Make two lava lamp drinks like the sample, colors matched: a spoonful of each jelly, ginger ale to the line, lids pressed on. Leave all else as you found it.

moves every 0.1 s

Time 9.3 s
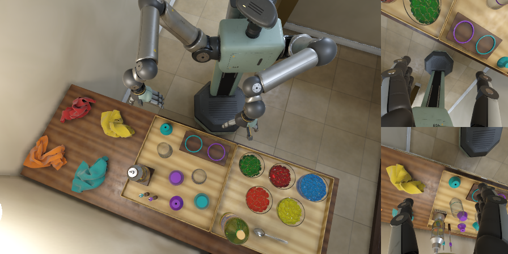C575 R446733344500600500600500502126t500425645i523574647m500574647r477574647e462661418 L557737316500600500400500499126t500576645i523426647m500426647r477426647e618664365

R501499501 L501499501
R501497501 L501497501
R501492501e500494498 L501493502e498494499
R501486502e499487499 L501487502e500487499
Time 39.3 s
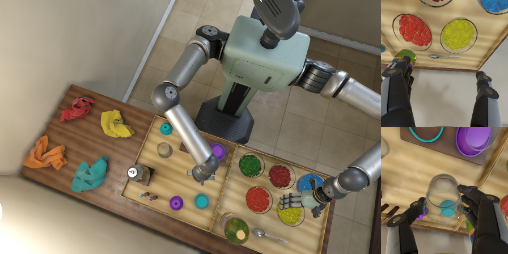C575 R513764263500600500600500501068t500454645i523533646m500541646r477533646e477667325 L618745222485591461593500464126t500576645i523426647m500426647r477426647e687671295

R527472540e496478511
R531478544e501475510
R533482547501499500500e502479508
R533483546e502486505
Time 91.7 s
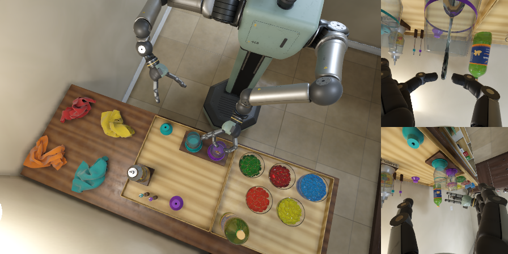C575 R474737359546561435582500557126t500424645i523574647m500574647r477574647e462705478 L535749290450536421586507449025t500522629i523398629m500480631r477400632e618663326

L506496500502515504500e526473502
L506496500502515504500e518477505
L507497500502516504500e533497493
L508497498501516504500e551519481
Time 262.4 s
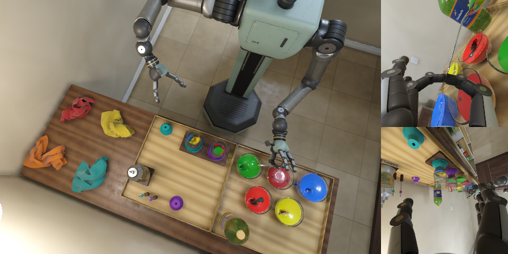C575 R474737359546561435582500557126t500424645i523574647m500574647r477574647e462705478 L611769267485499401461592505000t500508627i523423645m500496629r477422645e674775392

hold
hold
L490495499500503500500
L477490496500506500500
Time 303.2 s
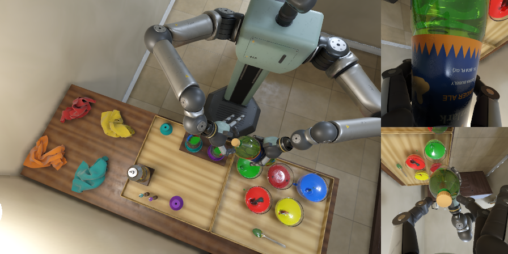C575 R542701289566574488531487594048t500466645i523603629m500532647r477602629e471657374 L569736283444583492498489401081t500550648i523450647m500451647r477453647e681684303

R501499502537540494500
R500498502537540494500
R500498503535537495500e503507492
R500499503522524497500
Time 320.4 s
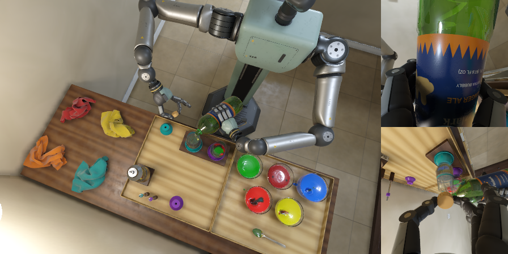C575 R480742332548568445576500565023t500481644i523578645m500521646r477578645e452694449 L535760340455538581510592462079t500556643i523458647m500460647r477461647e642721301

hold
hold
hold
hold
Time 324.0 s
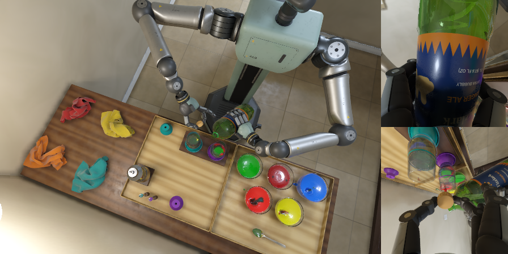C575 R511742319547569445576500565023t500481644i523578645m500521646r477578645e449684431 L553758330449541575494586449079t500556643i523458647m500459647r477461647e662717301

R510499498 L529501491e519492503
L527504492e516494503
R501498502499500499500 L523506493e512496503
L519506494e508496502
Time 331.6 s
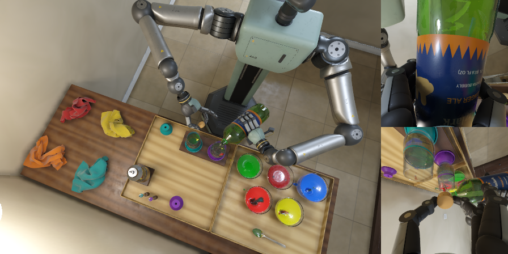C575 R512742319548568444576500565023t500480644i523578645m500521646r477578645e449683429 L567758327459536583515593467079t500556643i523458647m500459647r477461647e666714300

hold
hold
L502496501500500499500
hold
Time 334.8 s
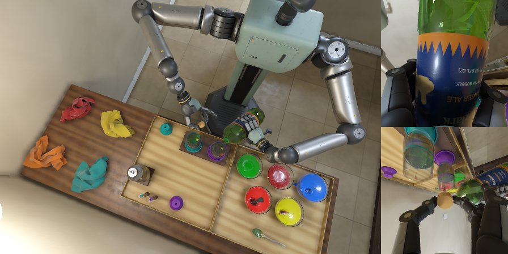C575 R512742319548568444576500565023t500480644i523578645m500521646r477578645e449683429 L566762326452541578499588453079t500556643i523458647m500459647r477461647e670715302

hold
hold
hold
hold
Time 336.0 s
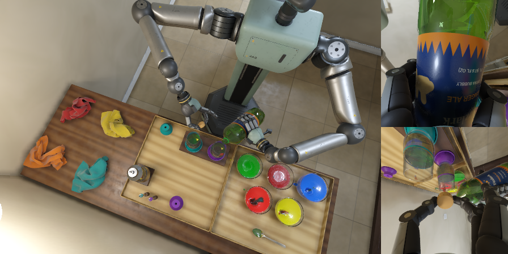C575 R512742319548568444576500565023t500480644i523578645m500521646r477578645e449683429 L566762326452541578499588453079t500556643i523458647m500459647r477461647e670715302

hold
hold
Rt500535481m500446456
hold
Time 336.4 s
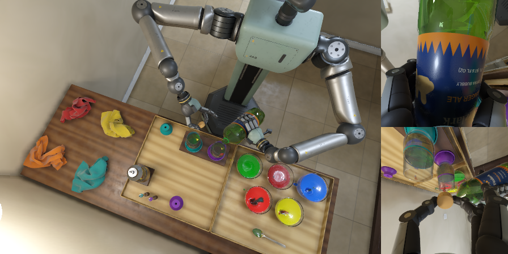C575 R512742319548568444576500565023t500480644i523578645m500521646r477578645e449683429 L566762326452541578499588453079t500556643i523458647m500459647r477461647e670715302

hold
hold
hold
hold
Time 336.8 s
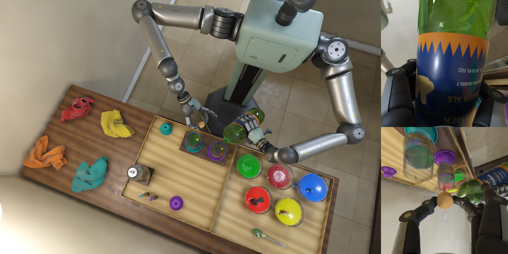C575 R512742319548568444576500565023t500480644i523578645m500521646r477578645e449683429 L566762326452541578499588453079t500556643i523458647m500459647r477461647e670715302

hold
hold
hold
hold
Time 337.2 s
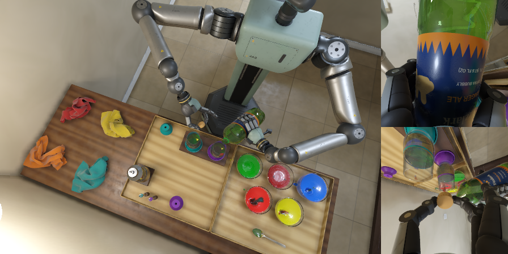C575 R512742319548568444576500565023t500480644i523578645m500521646r477578645e449683429 L566762326452541578499588453079t500556643i523458647m500459647r477461647e670715302

hold
hold
hold
R502494499497494504500 L502493501498500499500
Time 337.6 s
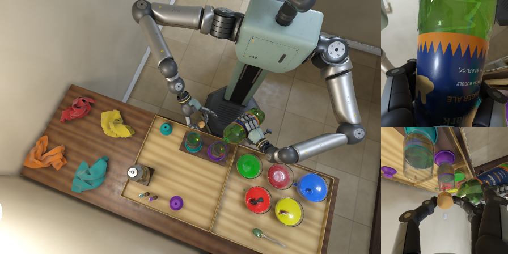C575 R512742319548568444576500566023t500480644i523578645m500521646r477578645e449683429 L566762326452541578499588453079t500556643i523458647m500459647r477461647e670715302

R504487496494487508500 L502490501497500501500
R506479492490479513500 L502486500496500503500
R508474489486472517500 L502484500494500504500
R509471488484469518500 L503482497492500504500
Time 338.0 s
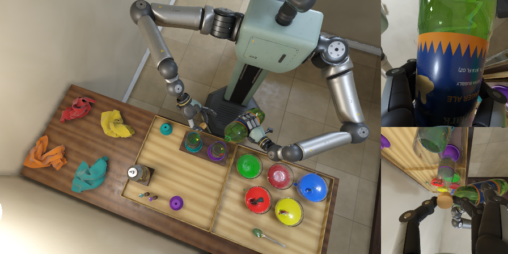C575 R514733314552570451546526585023t500480644i523578645m500521646r477578645e449678423 L566758326449543575493584446079t500556643i523458648m500459647r477461647e673714302

R510469488484468518500 L503482492489499503500e508485499
R509470488483467518500 L502482485486499501500e505480498
R509470488482467516500 L503482479483499499500e501478496
R508471488482468515500 L503483477482498498500e501477496
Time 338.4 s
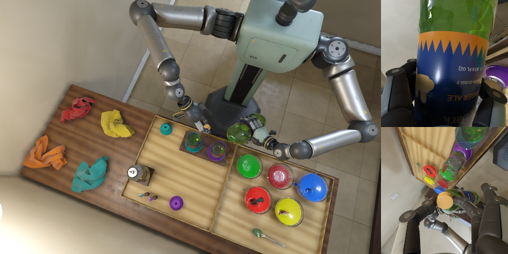C575 R517721308556573460493553585023t500480644i523578645m500521646r477578645e452668413 L566752318446556563491570429079t500555643i523458648m500459647r477461647e676708302

R508469488481467514500e513472476 L502482476482498498500e502476495
R509470488481466513500 L503482477482498497500e499477498
R509470488481466513500 L503482478481498497500e498477497
R509471488481466512500 L502482478481498498500e499478499
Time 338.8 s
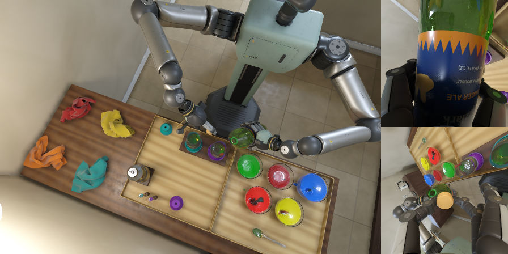C575 R521708302559575469444565551023t500480644i523578645m500521646r477578645e458656404 L566747307445571543494548413078t500555643i523458648m500459647r477461647e678699301

R509470489480466510500e510486485 L502483478482498498500e499480498
R508470489480466509500e521476479 L503483478482498497500e498481499
R508471488480465509500e515480486 L503482478481498497500e498482499
R508470488480466508500e528472478 L502481478482498498500e498483499
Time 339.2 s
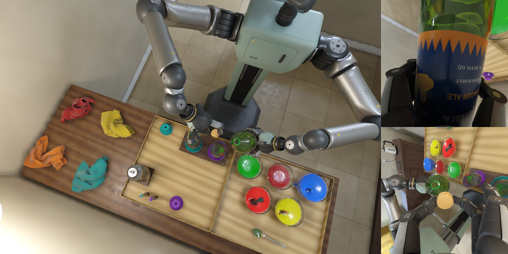C575 R524696297562575478422563497023t500480644i523578645m500521646r477578645e466646396 L566742297444580521497523403078t500555643i523458648m500459647r477461647e678692301

R508471488480465507500e519482486 L503483478481498498500e498484500
R509471488479466506500e530476479 L503483479482498498500e498485499
R510476489481468505500e531478478 L502483480483498497500e497486499
R511485492486476504500e524487481 L501485485486499497500e496488499
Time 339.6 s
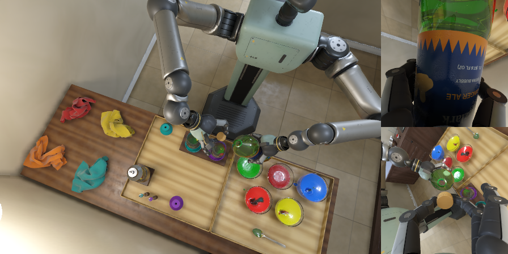C575 R528685291563577488432547444023t500480644i523578645m500521646r477578645e478636388 L566737287444583498500498400078t500555643i523457648m500459647r477461647e679687302

R513499496491485502500e513498484 L501489491490499498500e497492499
R515510498495493501500e505504487 L501492496e497495499
R515516500 L501493500498500498500e497497498
R513514501 Le496496498
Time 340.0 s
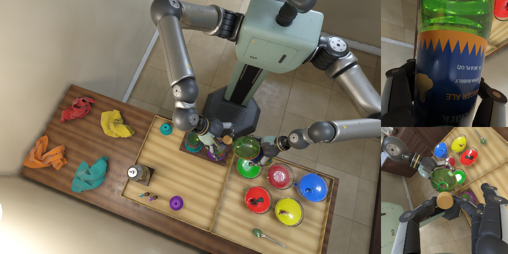C575 R534690289563577490437543435023t500480644i523578645m500521646r477578645e480636383 L567736284444582493500491400078t500555643i523457648m500459647r477460647e679686302

R508509502
R505504502
hold
hold
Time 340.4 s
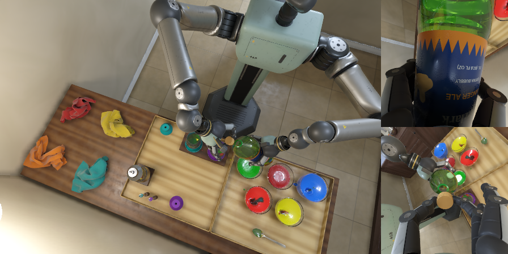C575 R535692289563577489437543435023t500480644i523578645m500521646r477578645e480637383 L566736284444582493500491400078t500555643i523457648m500459647r477460647e679686302

hold
hold
hold
R499499504
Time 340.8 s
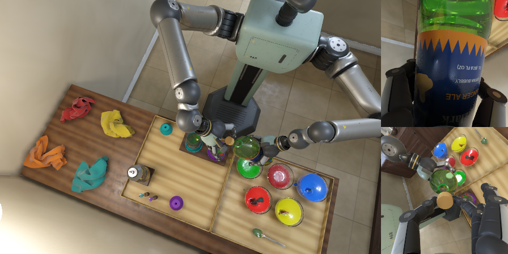C575 R535692289563577489437543435023t500480644i523578645m500521646r477578645e480637383 L566736284444582493500491400078t500555643i523457648m500459647r477460647e679686302

hold
hold
hold
hold
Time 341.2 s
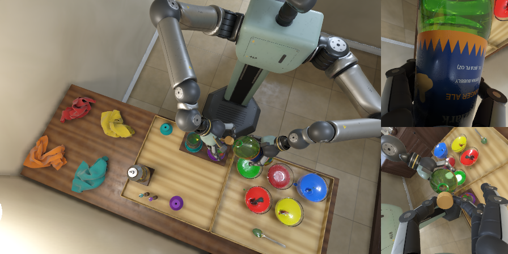C575 R535692289563577489437543435023t500480644i523578645m500521646r477578645e480637383 L566736284444582493500491400078t500555643i523457648m500459647r477460647e679686302

hold
hold
hold
hold
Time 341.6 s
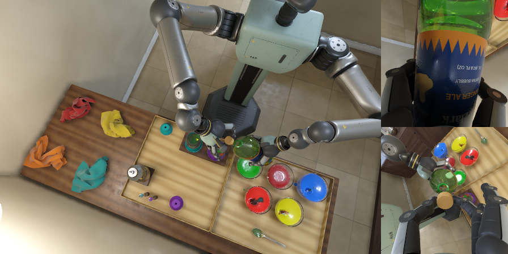C575 R535692289563577489437543435023t500480644i523578645m500521646r477578645e480637383 L566736284444582493500491400078t500555643i523457648m500459647r477460647e679686302

R502501503
R505504503
R510508504500499501500
R513511504499500501500
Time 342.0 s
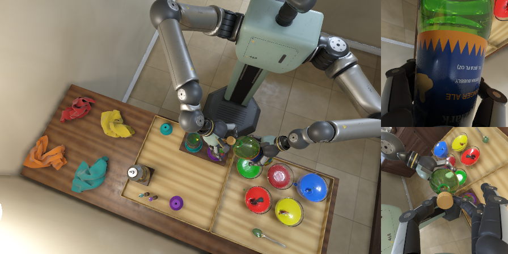C575 R537694289563577490437543435023t500480644i523578645m500521646r477578645e480637382 L566736284444583493500491400078t500555643i523457648m500459647r477460647e679686302

R513511503499500501500
R510510503
R508508502
R506506502
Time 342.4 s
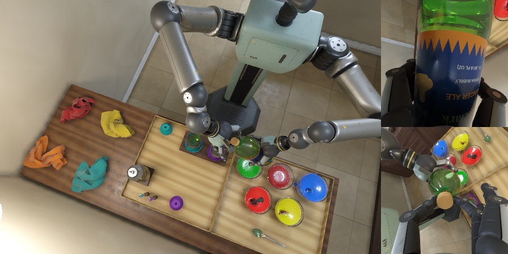C575 R542699289562578489437542435023t500480644i523578645m500521646r477578645e480639381 L567736284444582493500491400078t500555643i523457648m500459647r477460647e679686302

R503503502
R502501502
hold
hold
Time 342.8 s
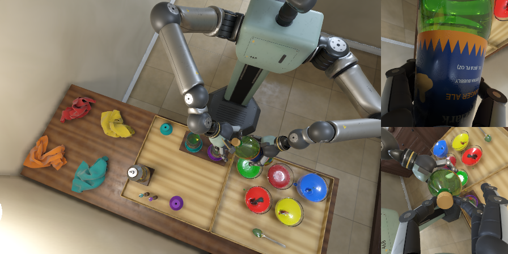C575 R543700289562578489437542435023t500480644i523578645m500521646r477578645e480639380 L566736284444582493500491400078t500555643i523457648m500459647r477460647e679686302

hold
hold
hold
hold
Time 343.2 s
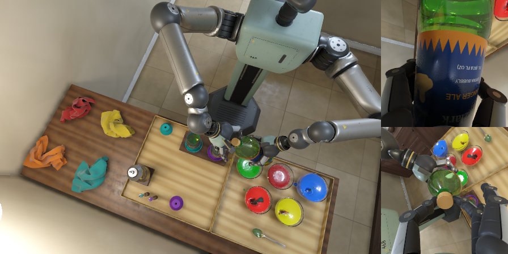C575 R543700289562578489437542435023t500480644i523578645m500521646r477578645e480639380 L566736284444582493500491400078t500555643i523457648m500459647r477460647e679686302

R501500503506508499500
R502501503513517498500
R502501502522528497500
R502500502530537496500
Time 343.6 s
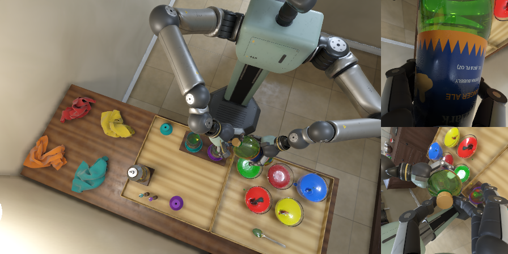C575 R543701289562578489423556470023t500479645i523578645m500520645r477578645e479641379 L567736284444583493500491400078t500555643i523457648m500459647r477460647e679686302

R502499502534542495500t500536480m500447458
R502499502534542495500
R501499502534542495500
R501499502535543495500
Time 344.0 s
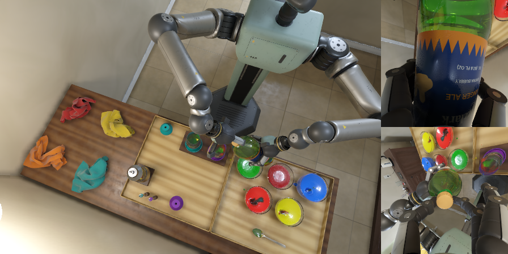C575 R544700289561578489430560539023t500479645i523578645m500520645r477578645e477646376 L567736284444583493500491400078t500554643i523457648m500459647r477460647e679686302

R501499502534542495500
R501499502534543495500
R501500501535543495500
R501500501535542495500
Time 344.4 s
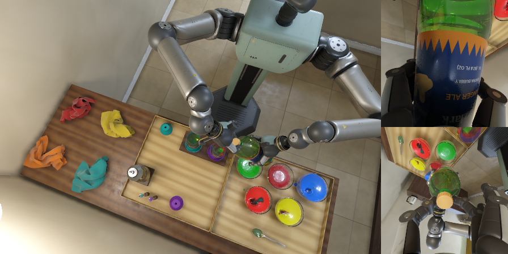C575 R544700289561578490487523596023t500480645i523578645m500520645r477578645e476652373 L566736284444583493500491400078t500555643i523457648m500459647r477460647e679686302

R501500501534542495500
R500500502534543495500
R500500502534543495500e502509491
R500500502535542495500
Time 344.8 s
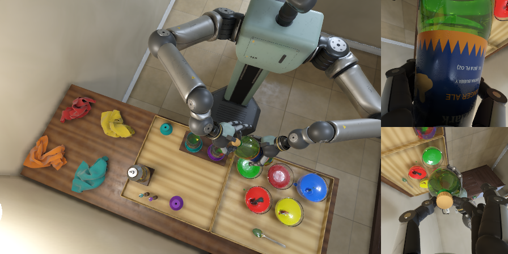C575 R544700288561578490548474584023t500480645i523578645m500520645r477578645e475656370 L566736284444583493500491400078t500554643i523457648m500459647r477460647e679686302

R500500502534542495500
R500501502534543495500e503506494
R499501503534542495500e502502497 Le497498499
R499500503534542495500e502500497 Le497497499
